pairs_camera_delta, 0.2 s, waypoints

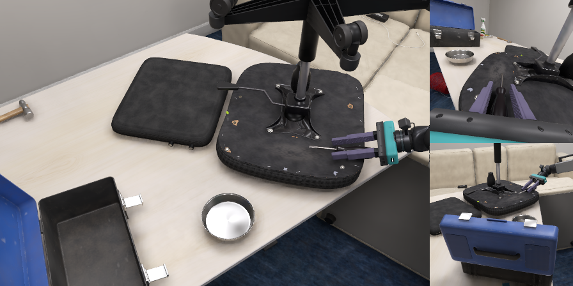R 364 17 1261, -90 12 41, 18 -76 63, 44. Camera 1070, -3 -65 -76

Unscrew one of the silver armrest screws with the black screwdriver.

position x=-5 y=+1 z=+2 rotation rx=+1.7 ry=-8.9 rz=+7.5
